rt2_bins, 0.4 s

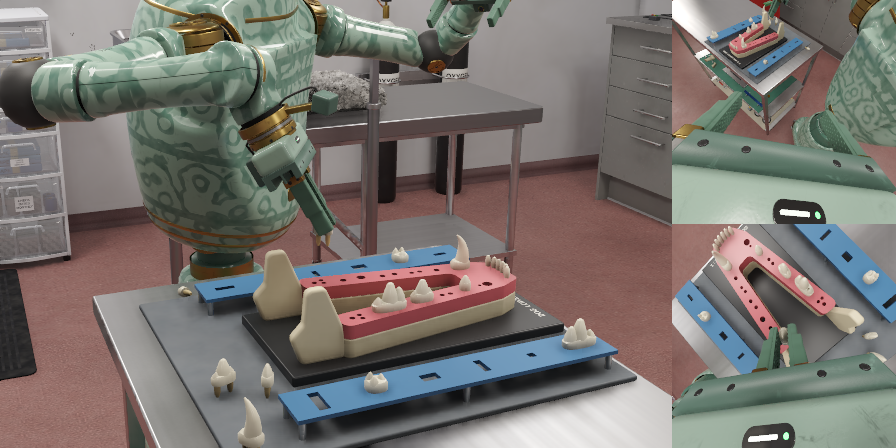R 387 -520 159, 49 9 -87, 18 -98 0, 12. L 433 133 342, -18 -82 -54, -96 26 -8, 110. Base. Camera 736 -1560 531, -29 90 -32, 95 31 1

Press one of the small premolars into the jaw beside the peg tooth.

0 206 144 116 126 128 199 254 128 128 128 128 128 128 0 128 128 128
